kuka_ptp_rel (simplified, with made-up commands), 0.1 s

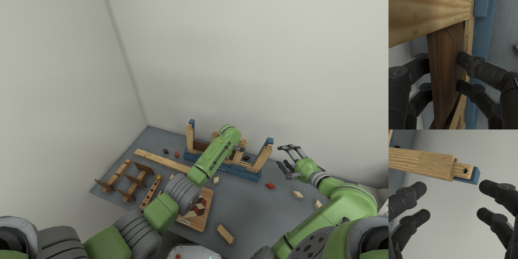R joints 57 -24 44 110 89 -109 -14, 454 -402 320, 89 12 -44, 43 14 89, 58, tips 18 -37 146, 18 37 146, -18 37 147, -18 -37 146. L joints -39 30 32 39 26 -102 50, 581 -185 159, 28 -11 -95, -89 34 -31, 7, tips 19 9 145, 18 -14 148, -18 -13 147, -18 10 145. Torso joints 839. Base. Head 0 45. Camera 111 -1 829, 71 0 -71, 0 -100 0

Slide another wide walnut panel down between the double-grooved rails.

R: PTP_REL {A1 0.06, A2 -0.10, A3 0.03, A4 0.11, A5 0.08, A6 -0.06, A7 0.02}
R: GRIP(57.8)
L: PTP_REL {A1 -0.01, A2 -0.21, A3 0.19, A4 0.15, A5 0.05, A6 -0.13, A7 0.06}
L: GRIP(0.0)
L: SET_thumb({thumb_x -1.0, thumb_y 0.8, thumb_z 1.3})
L: SET_index({index_x 0.0, index_y 1.1, index_z -0.5})
L: SET_ring({ring_x 0.0, ring_y 0.7, ring_z 1.4})
